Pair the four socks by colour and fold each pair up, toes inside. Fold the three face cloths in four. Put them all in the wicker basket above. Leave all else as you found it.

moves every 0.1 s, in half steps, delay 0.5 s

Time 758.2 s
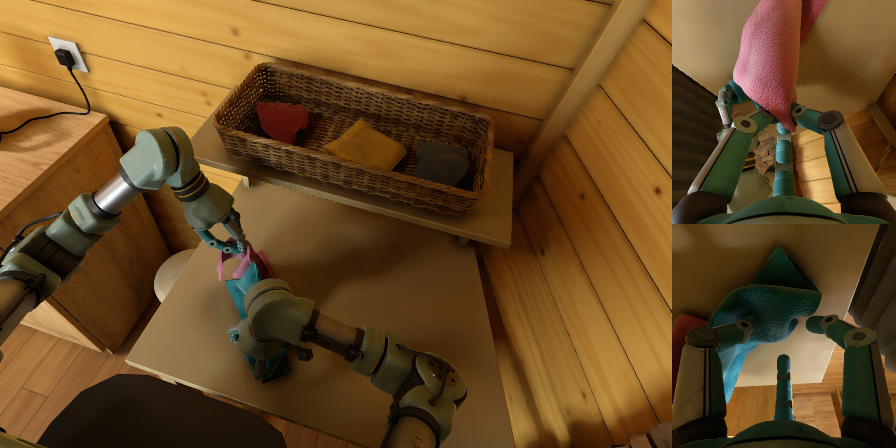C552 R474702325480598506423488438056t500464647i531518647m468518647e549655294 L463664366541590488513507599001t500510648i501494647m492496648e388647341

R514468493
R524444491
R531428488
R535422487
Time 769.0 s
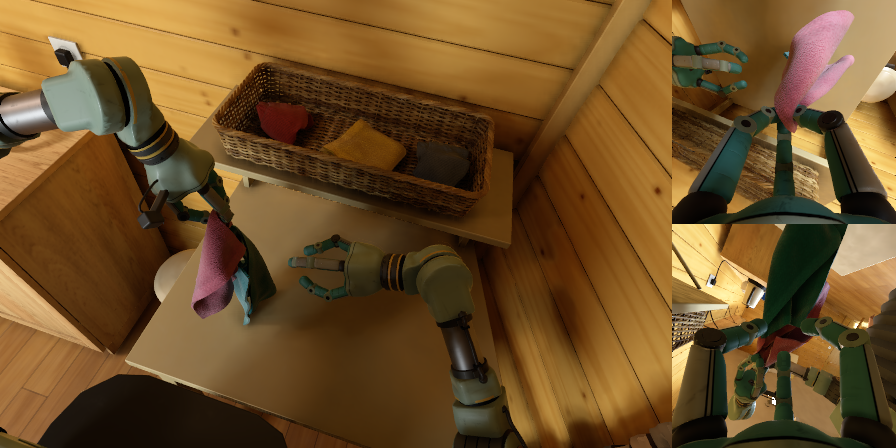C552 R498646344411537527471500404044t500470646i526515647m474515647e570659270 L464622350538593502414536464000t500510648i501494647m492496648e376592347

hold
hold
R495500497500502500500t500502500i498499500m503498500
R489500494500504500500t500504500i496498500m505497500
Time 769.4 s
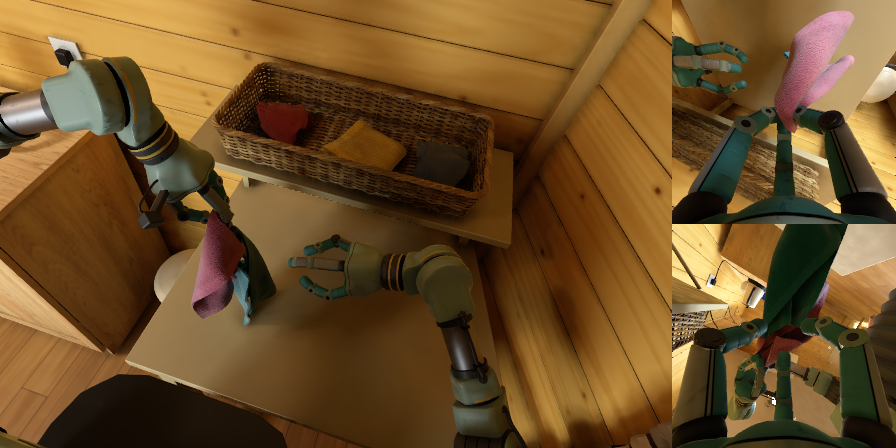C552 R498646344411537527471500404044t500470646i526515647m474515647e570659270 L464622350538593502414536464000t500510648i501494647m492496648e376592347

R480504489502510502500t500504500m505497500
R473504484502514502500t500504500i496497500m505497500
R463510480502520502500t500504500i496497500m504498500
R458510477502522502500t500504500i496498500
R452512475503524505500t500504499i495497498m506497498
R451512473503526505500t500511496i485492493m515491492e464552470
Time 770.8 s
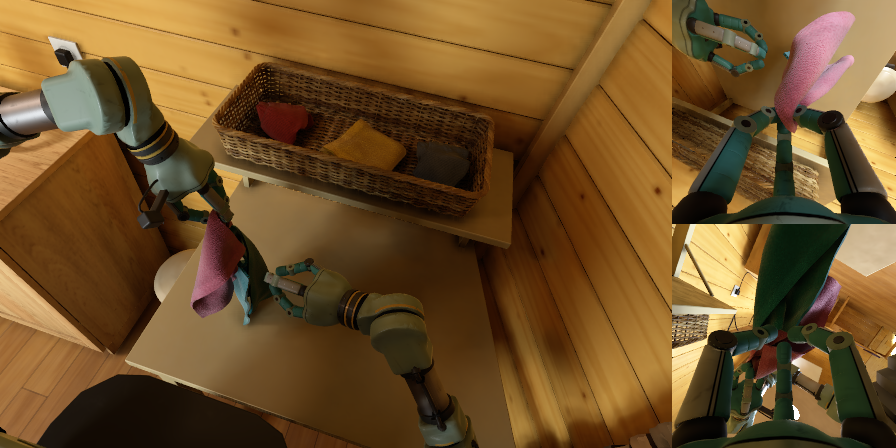C552 R485651338420533549448501415016t500482645i513508644m488507644e562672261 L464622350538593502414536464000t500510648i501494647m492496648e376592347

R498498498
hold
hold
Rt500506500i504503500m495503500
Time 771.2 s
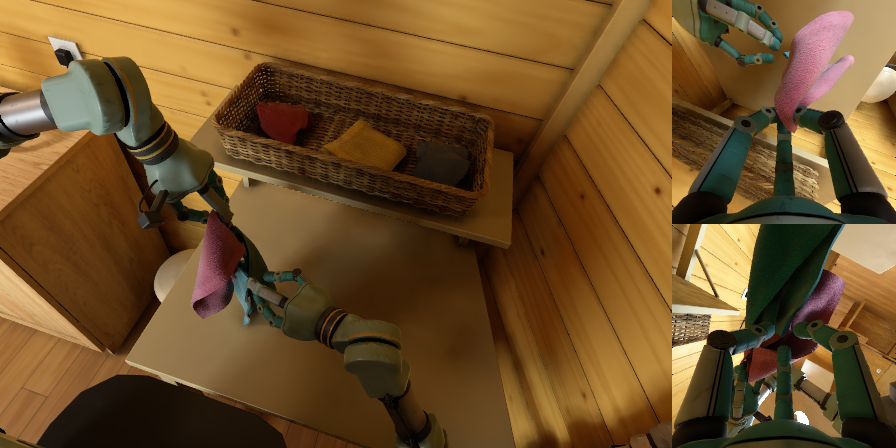C552 R479652336424531558440500420026t500479647i518511647m482510646e556678258 L464622350538593502414536464000t500510648i501494647m492496648e376592347

hold
Ri504502500
hold
hold
hold
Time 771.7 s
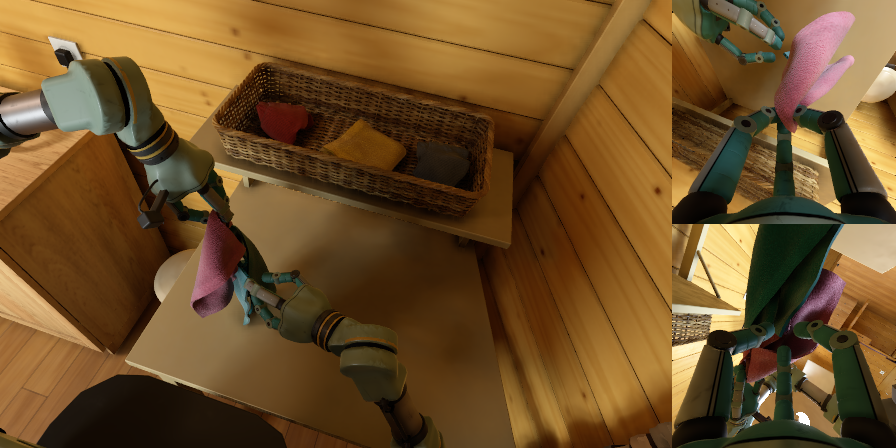C552 R479652335425531559439500421026t500479647i519511647m482510646e555679257 L464622350538593502414536464000t500510648i501494647m492496648e376592347

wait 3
R496498499
R491500502
R486502507
R481504512
R476504515
R474504517
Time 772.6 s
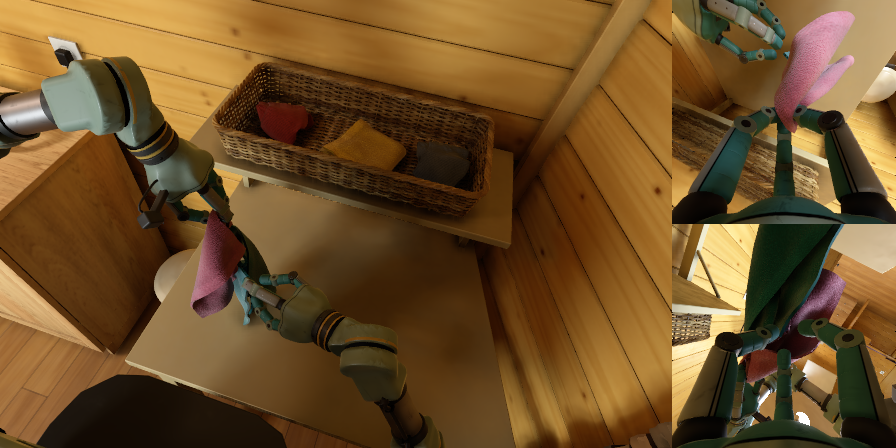C552 R479652335425531559439500421029t500485647i523513647m477513646e555679257 L464622350538593502414536464000t500510648i501494647m492496648e376592347

R474504517
R476504515
R481502512
R488502510
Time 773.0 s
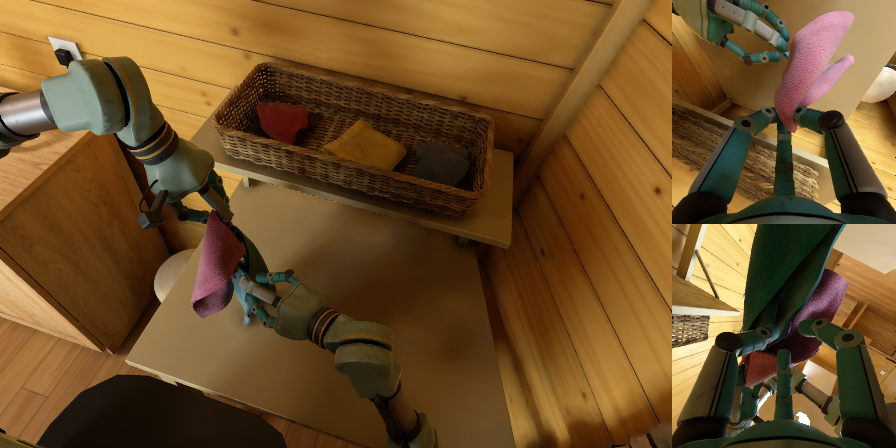C552 R477653337425531559439500421029t500485647i523513647m477513646e553680259 L464622350538593502414536464000t500510648i501494647m492496648e376592347

hold
Re491504504
R498496498
hold
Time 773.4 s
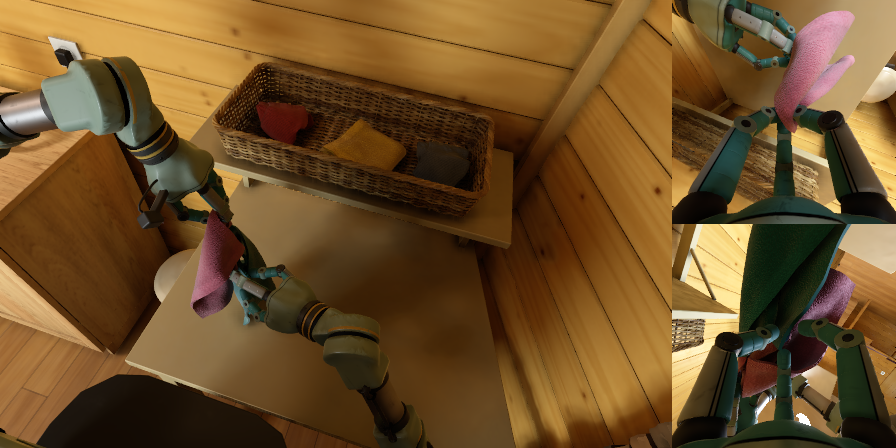C552 R473654340425531558439500421029t500485647i523513647m477513646e549681262 L464622351538593502414536464000t500510648i501494647m492496648e376592347

hold
hold
hold
Rt500504500i496498500m503498500
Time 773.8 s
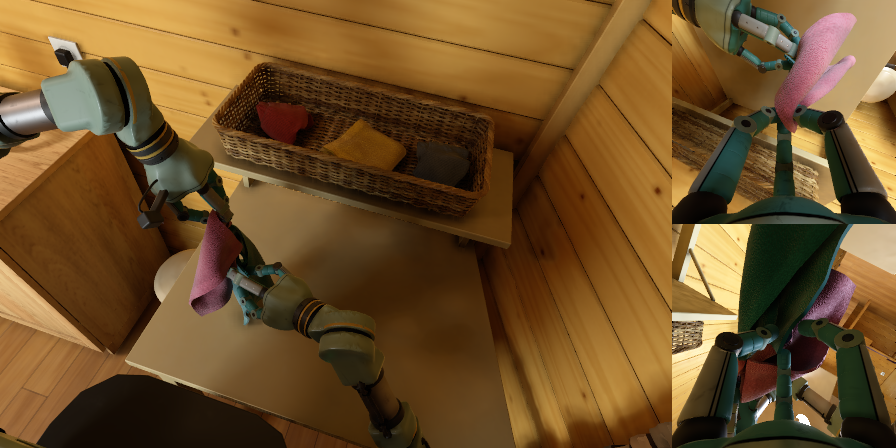C552 R471655341425531559439500421029t500485647i523513647m477513646e547681263 L464622350538593502414536464000t500510648i501494647m492496648e376592347

Rt500506500i495497500m504498500
Rt500506500i495497500m504498500
Rt500506499i495497499m504498500
Rt500506499i495497499m504498500
Rt500505500i495497500m504497500
Rt500504500m504497500
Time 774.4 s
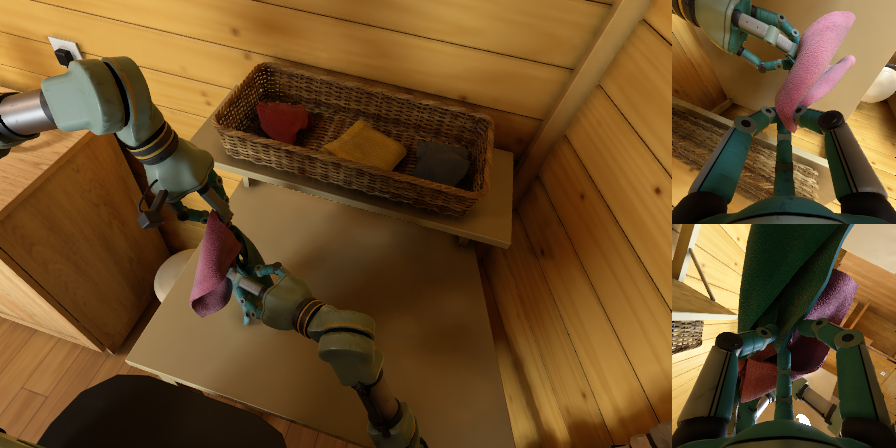C552 R471654341425531559439500421028t500486647i522513647m478513646e547682263 L464622351538593502414536464000t500510648i501494647m492496648e376592347

Rt500505500i496497500m504497500
Ri495497500m505497500
Ri494496499m505497500
Rt500502498i493495498m506496499
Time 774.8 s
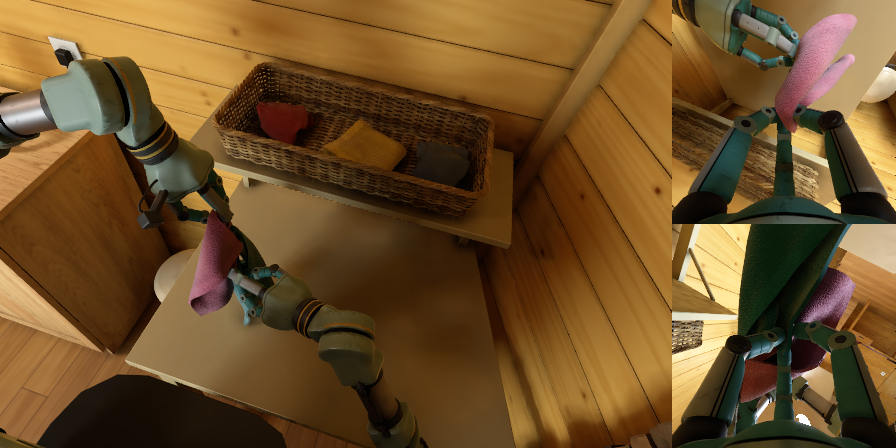C552 R471654341425531559439500421014t500494646i516509646m482510647e547682263 L464622350538593502414536464000t500510648i501494647m492496648e376592347

Rt500502498i496497498m507496499
Rm505497498
Rt500516492i481489489m518490489
Rt500528481i467481474m532482474
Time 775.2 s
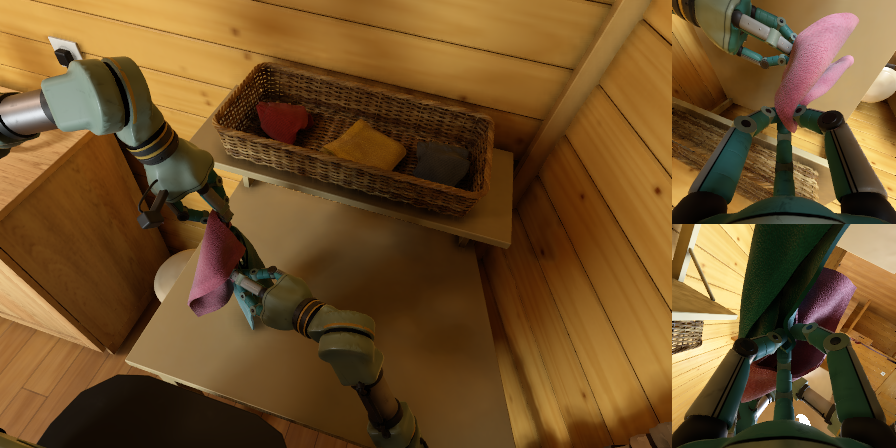C552 R471654341425531559439500421008t500497648i514509648m486508647e547682263 L464622350538593502414536464000t500510648i501494647m492496648e376592347

Rt500536470i458475457m541476458
hold
Ri459475458m539476459
hold
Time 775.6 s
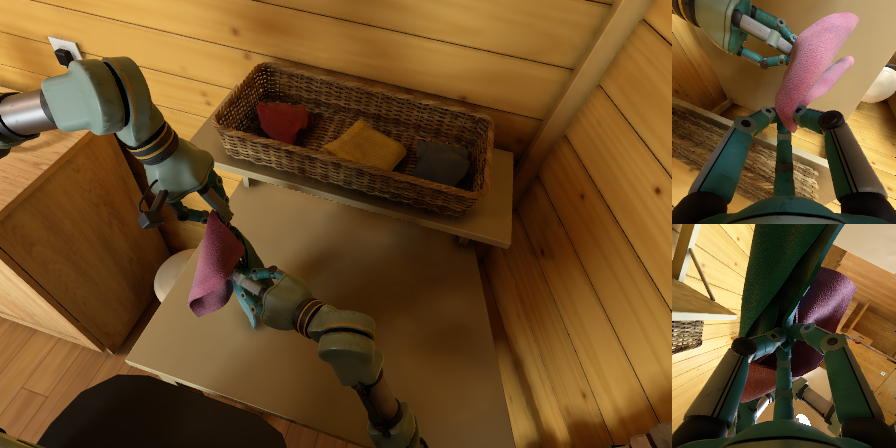C552 R471654341425531559439500421007t500495648i513507648m488507649e547682263 L464622350538593502414536464000t500510648i501494647m492496648e376592347

hold
hold
hold
hold
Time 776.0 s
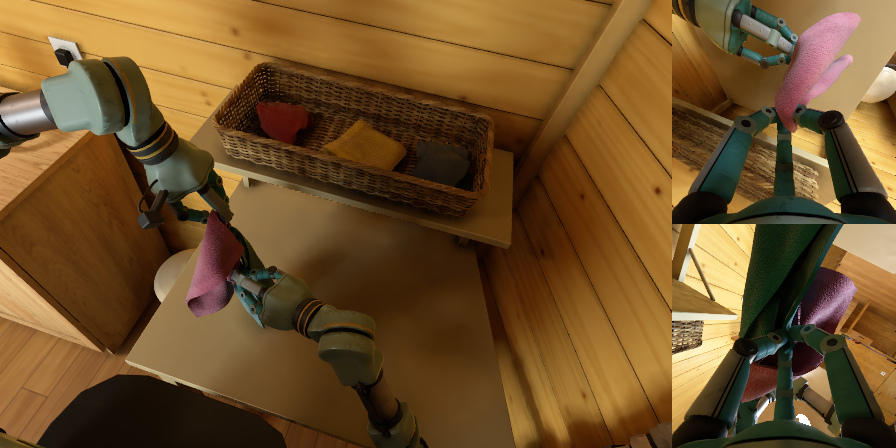C552 R471654341425531559439500421003t500498647i511508648m490507647e547682263 L464622350538593502414536464000t500510648i501494647m492496648e376592347

hold
hold
hold
hold
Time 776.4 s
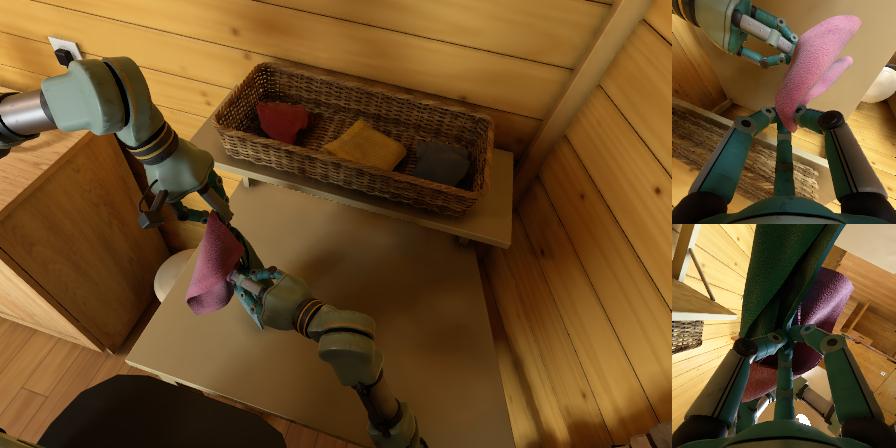C552 R471654341425531559439500421003t500498647i511508648m490507647e547682263 L464622350538593502414536464000t500510648i501494647m492496648e376592347

hold
hold
L498498498500502500500
L498498498502506500500
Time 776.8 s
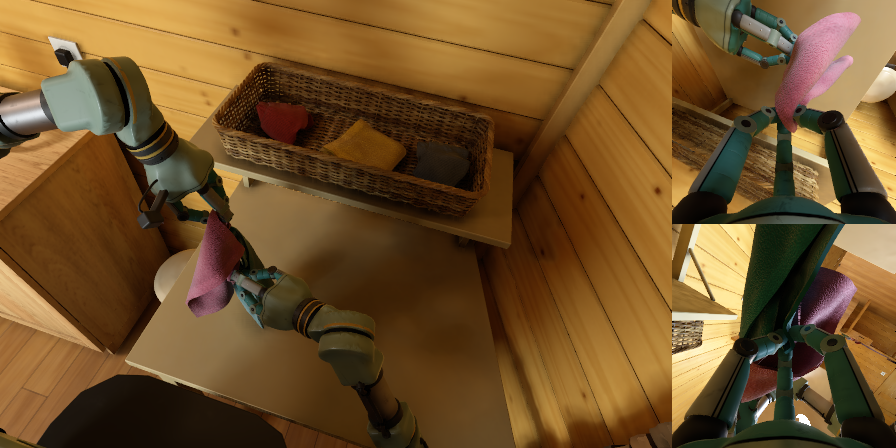C552 R471654341425531559439500421003t500498647i511508648m490507647e547682263 L464622350538593502414536464000t500510648i501494647m492496648e376592347

R503496497 L497500497502510498500
R503494497 L496500499504516499500
R505492495 L494502499507522497500
R505492495 L492502498511526498500
R506492493 L490504498511530498500
R508492493 L488504497513534499500
R508490493 L488506497513538497500
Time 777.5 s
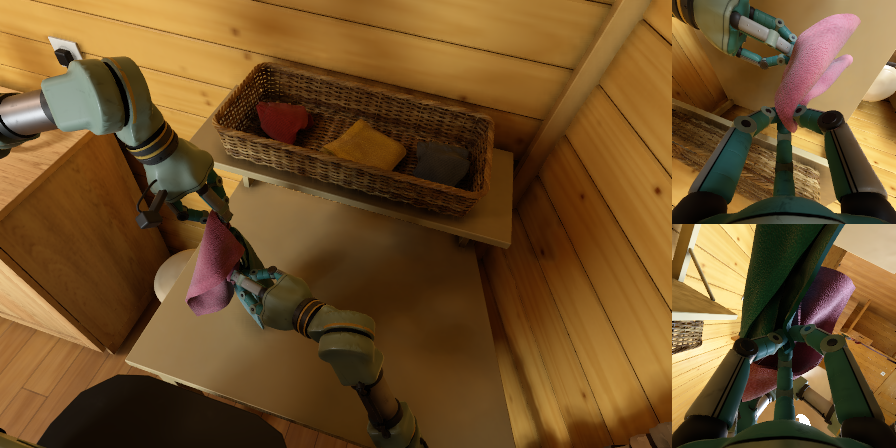C552 R471654341425531559439500421003t500498647i511508648m490507647e547682263 L463622351538593502413536467000t500510648i501494647m492496648e376592347

R510490494 L488506497515542497500
R508490493 L488508497515544497500
R510490494 L486508497515544497500
R510488492 L486510497515544497500
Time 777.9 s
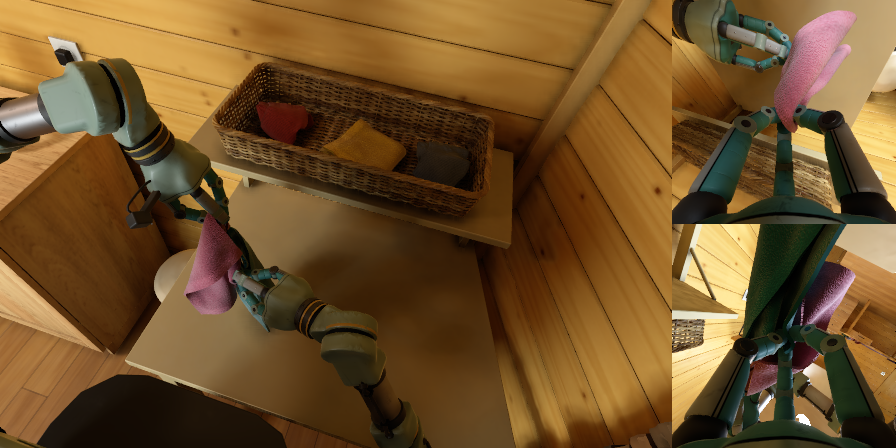C552 R472654341425531559439500421003t500498647i511508648m490507647e548681263 L462623351539592501410539481000t500510648i501494647m492496648e375595347

R510488492 L486508497515544497500e498540502
R508488491 L488508497517544498500e500538502
R510490494 L488508497517544498500
R510490494 L488510497515542497500
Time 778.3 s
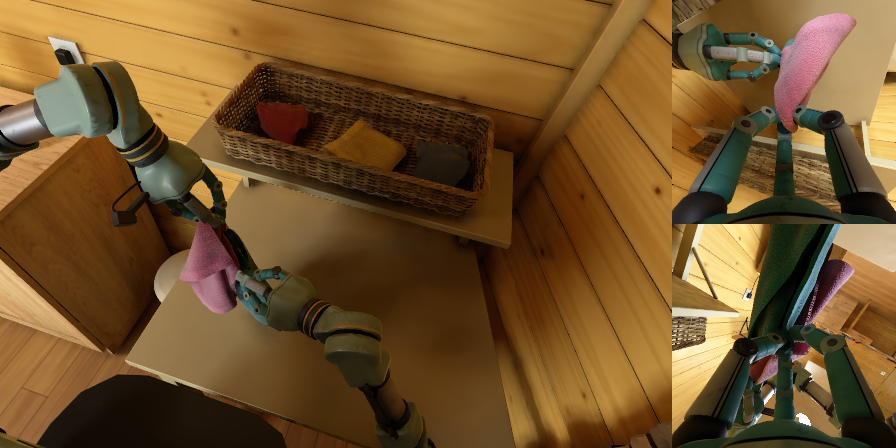C552 R474652340425531559439500421003t500498647i511508648m490507647e550680263 L460624351541591499409541505000t500510648i501494647m492496648e373600347

R510490492 L488508497513540497500
R508490491 L488510497513536497500
R508490491 L489508496513534497500
R510490494498498500500 L489510496513534497500
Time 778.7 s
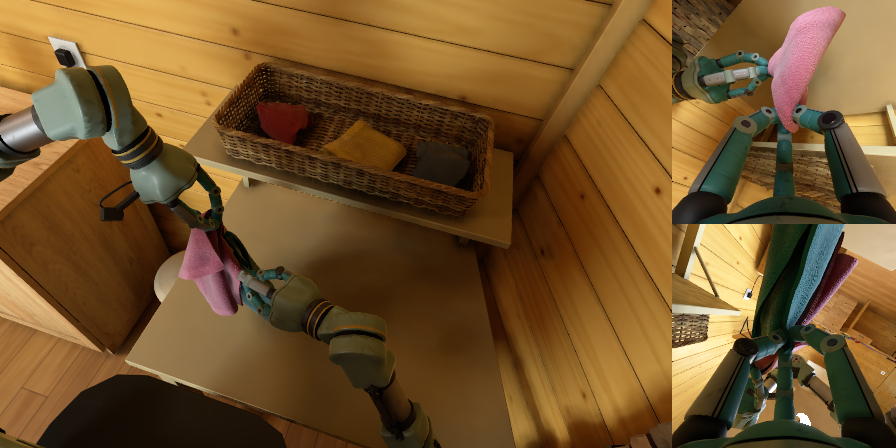C552 R475651339425531559439500421003t500498647i511508648m490507647e552679263 L458626351542591497414541531000t500510648i501494647m492496648e372605347

R510490494 L489510494511534496500
R511492494498496498500 L489512494511534496500
R510492492497496497500 L487514493511534494500
R512490492497494497500 L487514493513534495500
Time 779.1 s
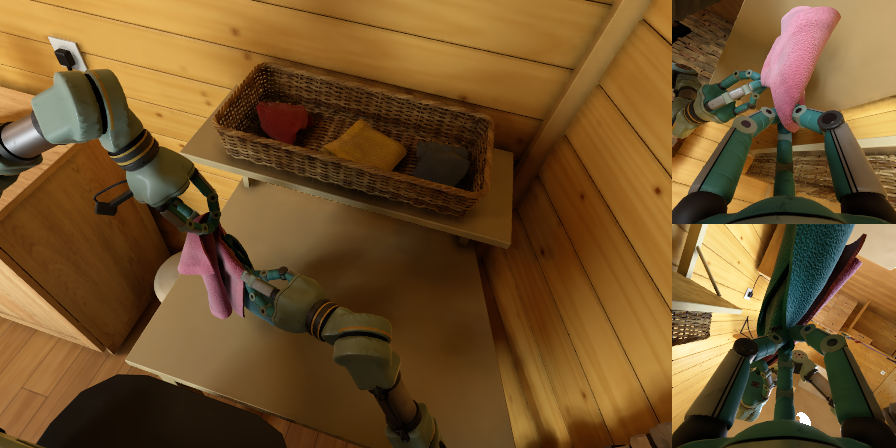C552 R477650338425531559439500421003t500498647i511508648m490507647e554678262 L456628350542590494425539553000t500510648i501494647m492496648e371610346

R512490492495494497500 L487516493513534495500
R512490492495494495500 L488516491513534495500e499540494
R512490492495492495500e520478512 L488516491511534494500
R512490492495492495500 L488516491511536494500
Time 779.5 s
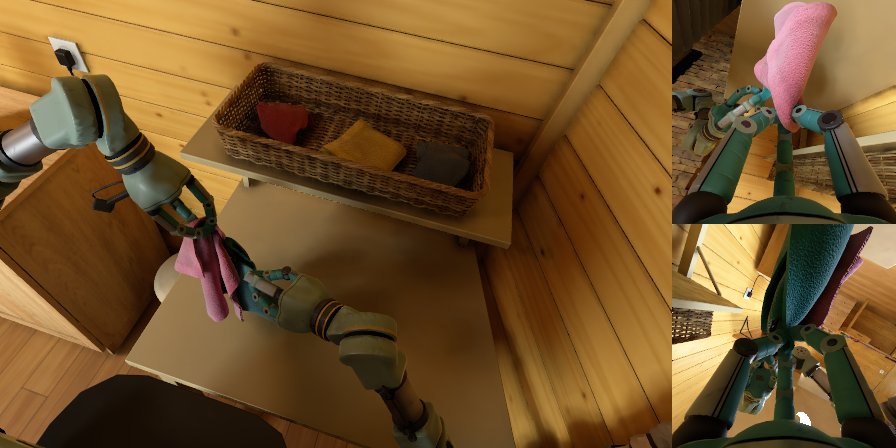C552 R478649337425531558439500420003t500498647i511508648m490507647e556676262 L455630350543590492438536569001t500510648i500494647m492497648e370614346

R512490492495490495500 L488516491511536494500
R512490492493492494500 L488516489511534496500
R512490492493490494500 L488516489511532496500
R512490492493492494500 L488516489511530496500
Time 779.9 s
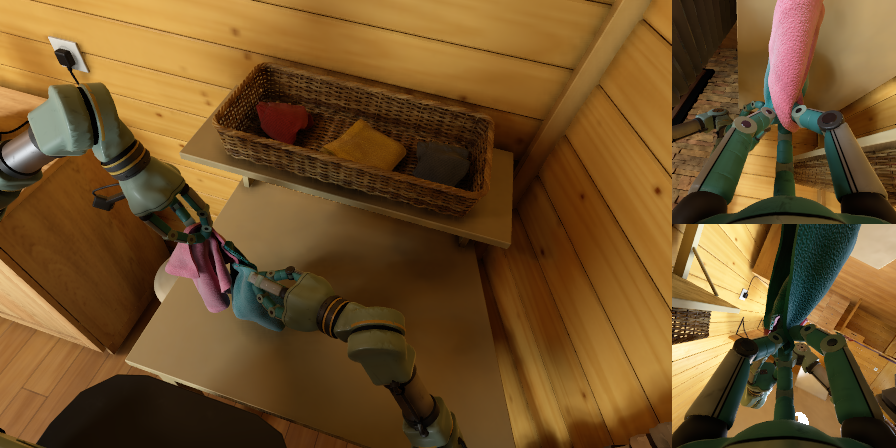C552 R480648337423535554442499419003t500498647i511508648m490507647e560672263 L452633349544589490453532582001t500510648i500494646m492497648e369619345

R512490492493490494500 L488514491511530494500
R510492494495492495500 L490514492511528496500
R510492494495492495500 L490512492509526496500
R507492495495492497500 L491512492509522498500
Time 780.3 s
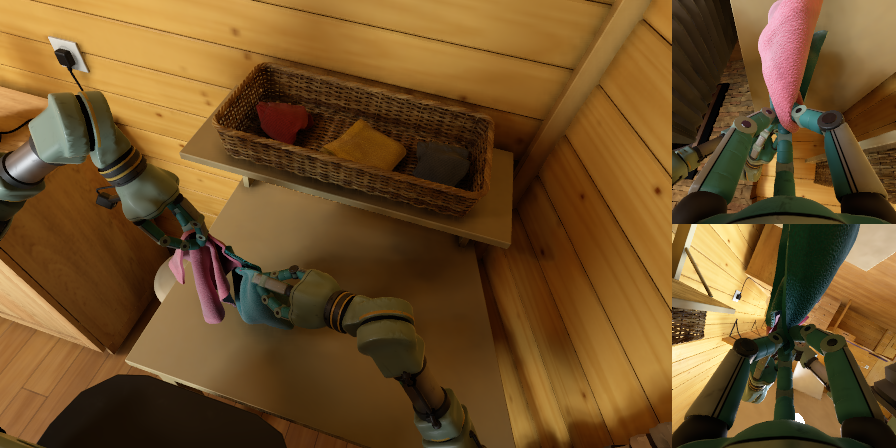C552 R482647335422539549446498416003t500498647i511508648m490507647e564668265 L450636348545589487472528592001t500510648i500494646m492497648e368624343

R507492495495494497500 L491510492507520497500
R505494495497494497500 L493508492507516497500
R505496495497496497500 L495506495505514497500
R503496495498496498500 L495504495504510499500
